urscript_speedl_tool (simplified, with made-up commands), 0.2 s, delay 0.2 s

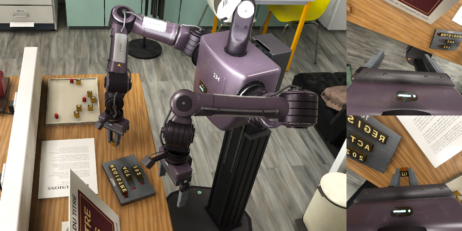R -121 1138 1176, 0 100 1, -89 0 46, 21. L 86 903 764, 0 100 0, -46 0 89, 110. Base. Camera 2029, 6 64 77, 99 -10 0

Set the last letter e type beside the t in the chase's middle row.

right: speedl(in_tool([0.225, -0.159, -0.001, -0.01, 0.01, -1.48]), a=5)
right: rq_move(255)
left: speedl(in_tool([0.000, -0.002, 0.000, 0.00, 0.00, 0.00]), a=5)
left: rq_move(0)
set_base([0.000, 0.000, 0.00])
